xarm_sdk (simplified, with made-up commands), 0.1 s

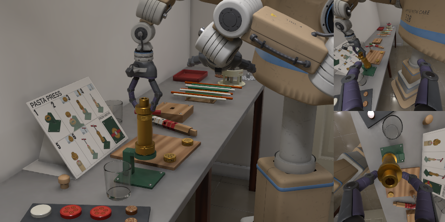R 454 -178 1161, 0 0 -100, 70 -71 0, 51, tips 0 -33 146, 0 34 146. L 321 173 1359, -33 -87 -38, -93 37 -6, 126, tips 0 75 146, 0 -74 147. Base. Camera 662 1151 1583, -20 -93 -31, -98 21 0
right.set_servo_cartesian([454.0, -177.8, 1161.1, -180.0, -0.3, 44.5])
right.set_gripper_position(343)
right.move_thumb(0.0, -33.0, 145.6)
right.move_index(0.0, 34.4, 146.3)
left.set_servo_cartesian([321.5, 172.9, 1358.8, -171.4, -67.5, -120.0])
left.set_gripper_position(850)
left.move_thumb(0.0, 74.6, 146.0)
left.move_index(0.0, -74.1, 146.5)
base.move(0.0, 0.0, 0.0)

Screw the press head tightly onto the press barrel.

right.set_servo_cartesian([453.7, -177.0, 1155.9, -180.0, -0.3, 44.5])
right.set_gripper_position(244)
right.move_thumb(0.0, -7.8, 137.9)
right.move_index(0.0, -2.7, 133.4)
left.set_servo_cartesian([321.5, 173.1, 1358.8, -171.3, -67.4, -120.1])
base.move(0.0, 0.1, 0.0)
